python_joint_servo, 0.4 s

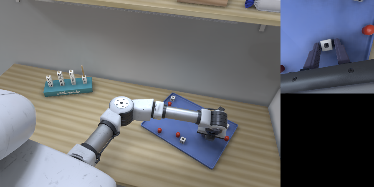R joints -2 89 93 80 114 84 -84, 797 -363 24, 40 3 -92, 7 -100 0, 32. Torso joints 571. Base. Camera 91 -289 867, 69 26 -68, 36 -93 2
arm.servo_j([-0.029, 1.561, 1.619, 1.397, 1.985, 1.474, -1.468])
arm.gripper.move(0.032)
torso.move(0.571)
base.move(0.000, 0.000, 0.000)

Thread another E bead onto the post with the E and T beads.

arm.servo_j([-0.032, 1.561, 1.619, 1.401, 1.985, 1.474, -1.469])
arm.gripper.move(0.000)
